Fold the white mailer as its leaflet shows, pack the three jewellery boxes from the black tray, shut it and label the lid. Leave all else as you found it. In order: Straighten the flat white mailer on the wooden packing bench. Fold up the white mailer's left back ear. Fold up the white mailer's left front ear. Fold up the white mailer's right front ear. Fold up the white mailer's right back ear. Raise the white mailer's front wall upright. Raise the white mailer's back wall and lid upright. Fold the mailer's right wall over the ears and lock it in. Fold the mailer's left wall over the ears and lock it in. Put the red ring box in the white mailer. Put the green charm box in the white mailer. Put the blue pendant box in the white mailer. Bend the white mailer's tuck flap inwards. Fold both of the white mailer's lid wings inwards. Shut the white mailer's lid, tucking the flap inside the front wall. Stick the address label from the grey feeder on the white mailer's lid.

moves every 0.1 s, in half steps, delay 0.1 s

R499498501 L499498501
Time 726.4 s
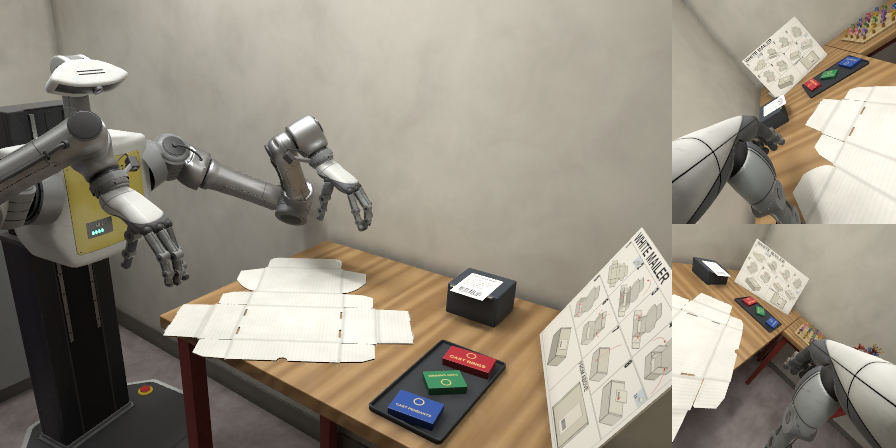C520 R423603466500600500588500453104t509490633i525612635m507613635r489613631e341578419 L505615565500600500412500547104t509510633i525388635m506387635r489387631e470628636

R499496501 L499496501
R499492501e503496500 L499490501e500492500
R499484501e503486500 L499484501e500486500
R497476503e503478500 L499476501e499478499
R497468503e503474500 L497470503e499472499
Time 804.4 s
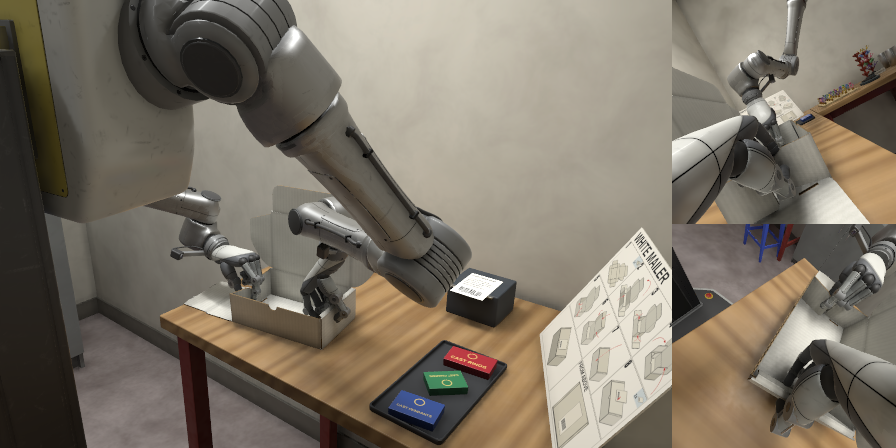C520 R502648498540589476424546546008t517536621i518573622m507547573r489544566e534578421 L455648522539583460427554542000t519453619i518437626m507452567r488453560e357571522

Rt502516495i500494499r500501499 L503502497507500498500t502481492
Rt502516495i501494499m500500498r500501498 Lt502481492
Rt502516494i501495498m500500497r500501498 Lt502481492
Rt502512496i500501500r500501497 Lt502481492
Rt501509497i499504501m500500497 Lt502481492
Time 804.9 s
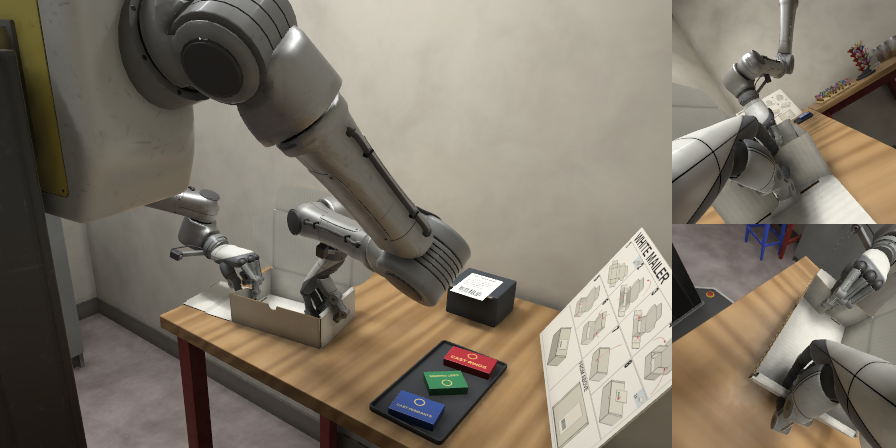C520 R502648497540588476424547546003t518538621i518568622m507548571r489545563e534578421 L455648522539584464428553545000t519453619i518437626m507452567r488453560e355570522

Rt501506499i499506502r500501498 Lt502481492
R496502499t502513496i500498500m500500499r500499500 Lt502481492
R500500494t503521492i502488496m500500501r500499501 Lt502481492
R503498494t503521491i502486495 Lt502481492
Rt503523490i502487495 Lt502481492
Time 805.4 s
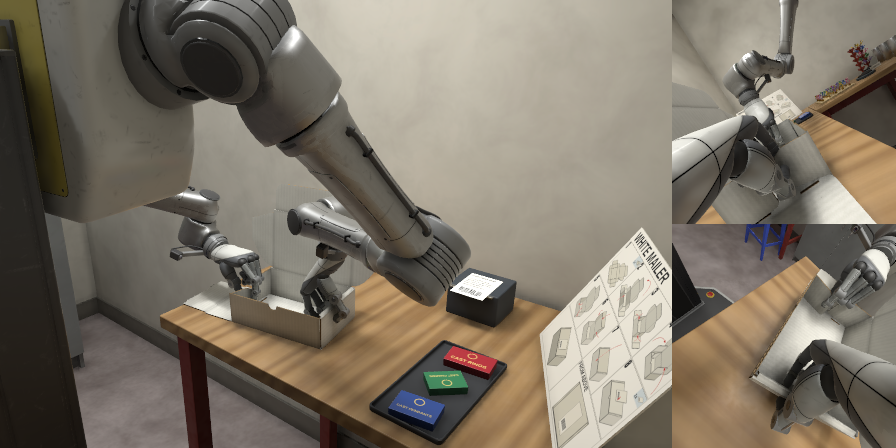C520 R502647497540588476424547545001t518540621i519567622m507549569r489545562e534578421 L455648522540584464428553545000t519453619i518437626m507452567r488453560e355570522

Rt503524489i502490496 Lt502481492
Rt504524489i502489496 L503504497500498500500t502481492
Rt504525488 Lt501481492
Rt504525487i502488495 Lt501481492
Rt504526486i502487494r500501499 Lt501481492
R499500499503502506500t504526486i502486494m500499499 Lt501481492
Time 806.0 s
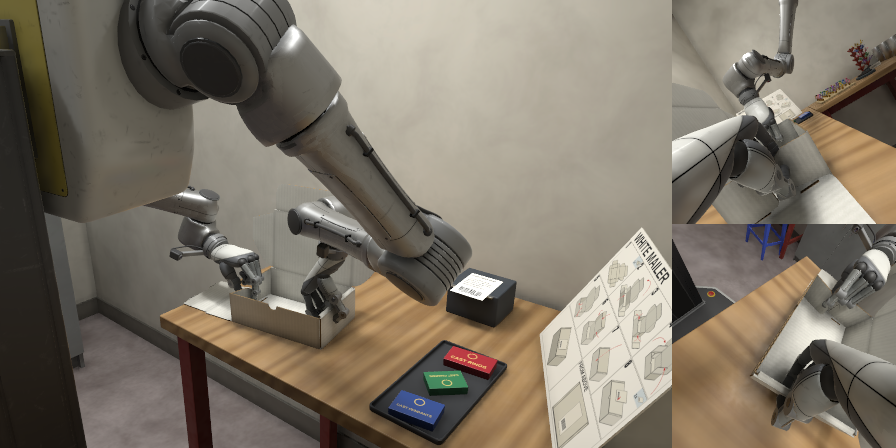C520 R503647497541588476424547545000t518541621i519566622m507550570r489545562e534578421 L455648523540584464428553545000t519453618i518437626m507452567r488453560e355570522

R499498499509502514500t504525487i502487495 Lt501481493
R500498497513502521500t504525487i502488495r500500499 Lt501481493
R500500497515502525500t504524487i502491496 Lt501481493
R500504497515502525500t504524487i501493497m500498499 Lt501481492
R500508497513502524500t504525488i501495498m500498500 Lt501481492
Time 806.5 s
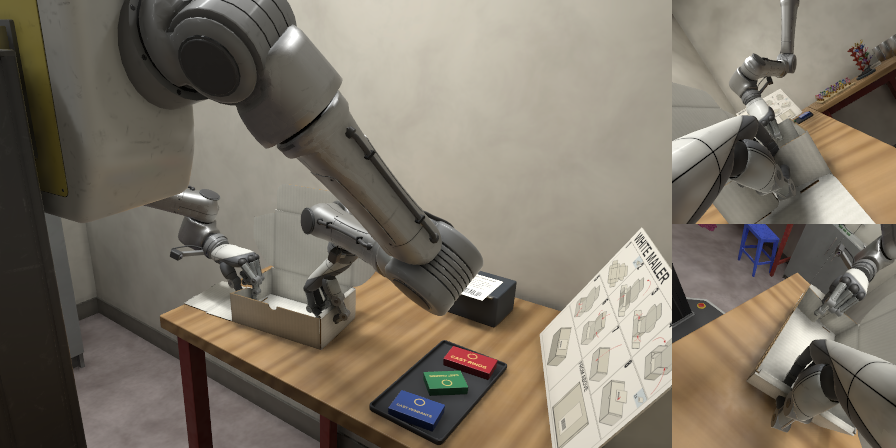C520 R502647497527595484418531549002t518540621i519563621m507552570r489546561e537578415 L455648523540584464428553545000t519453619i518437626m507452567r488453560e356570522

R503512497515502525500t504525488i500497499 Lt501481492
R506514497516502529500t504526487i500498499 Lt501481492
R508518497517502532500t503525491i502491494 Lt501481492
R511522494518502533500t503526490 Lt501481492
R513524493519502535500t503527490m500497500 Lt501481492
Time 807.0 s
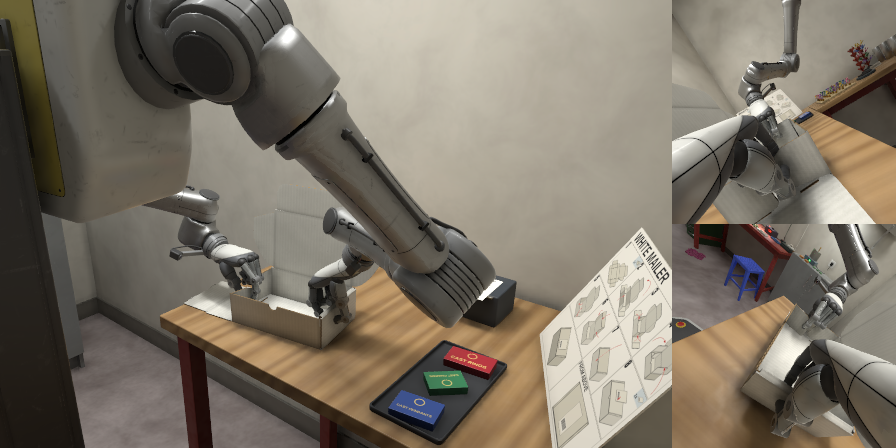C520 R500647498502600500414502550006t517534623i520560619m507554571r489546560e539578405 L455648523540584464428553545000t519452619i518437626m507452567r488453560e356570522

R515528492518502536500t503528489i501494496m500497500 Lt501481492
R515530492514504529500t504529489i501495497m500497500 Lt501481493
R514532494508504518500t504530489m500497500 L504506496t501481493
Rt504530489m500497500 Lt501481493
Rt504530489 Lt501481492
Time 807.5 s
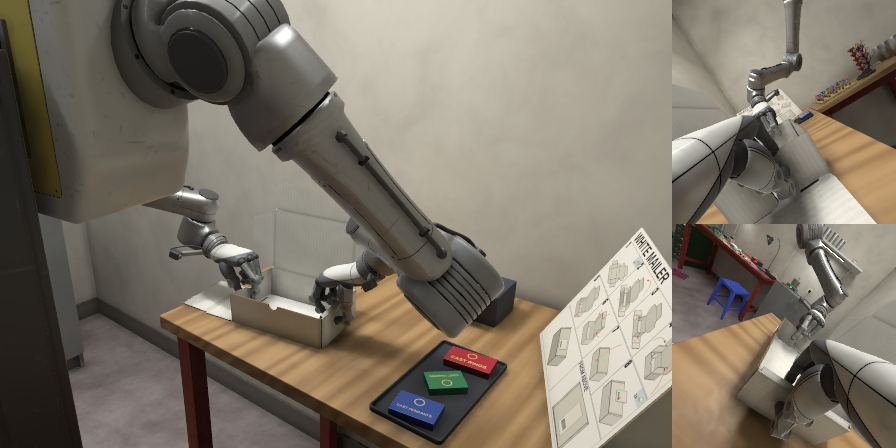C520 R500646498487599510415484550009t517533623i520559619m506556574r489546560e540578400 L455648522540584464428553545000t520452619i518437626m507452567r488453560e356571522

Rt504529489 Lt501481492
R511534494500500511500t503528490i500496498 Lt501481492
R511534494506500522500t503525491i500499499 Lt501481492
R514536494515502533500t503523493i499500500 Lt501481492
R514538494518502539500t503522493i500501500 Lt501481493
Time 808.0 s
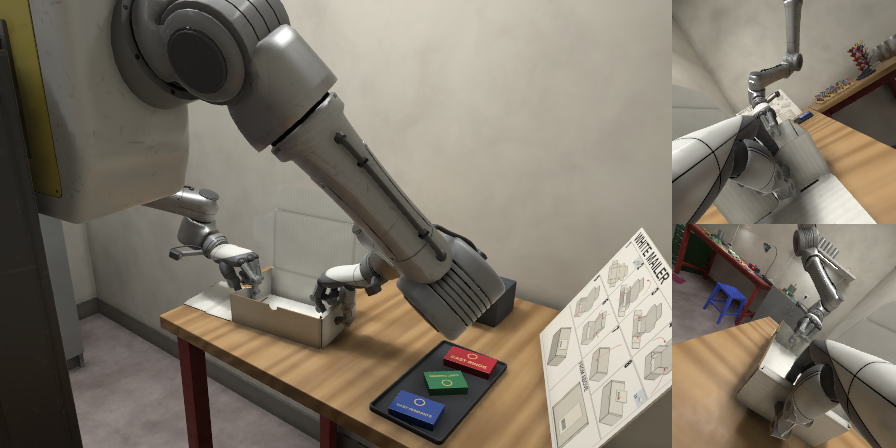C520 R500646498481597514416476549011t517532623i520561620m506558575r489546560e540578400 L455648522540584464428553545000t520452619i518437626m507452567r488453560e356571522

R513540495517500538500t503521494 Lt501481493
R510542495509500528500t503521494i500498499 Lt501481493
Rt503521495 Lt501481492
R507542498t503521495i500496498 Lt501481492
Rt502521495 Lt501481492
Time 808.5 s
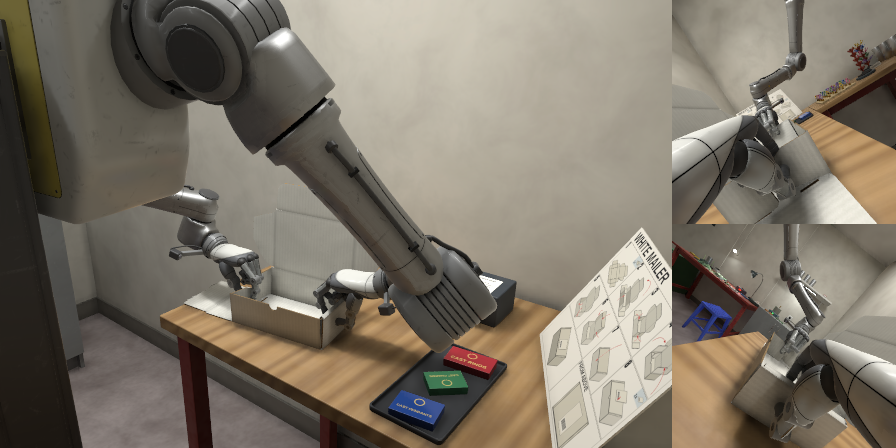C520 R501645498465590524422458545017t516531623i519567622m506560578r489546560e537580397 L455648522540584464428553545000t520452619i518437626m507452567r488453560e356571522

R507540498497502509500t502516497i500497499m501495497 Lt501481493
R507534498492502500500t501505500i500499500m500499500 Lt501481493
R506526500487502490500t500499500i500501500m500500501 Lt501481492
R504516498485502486500t500499500 Lt501481492
R501504499485500486500 Lt501481492
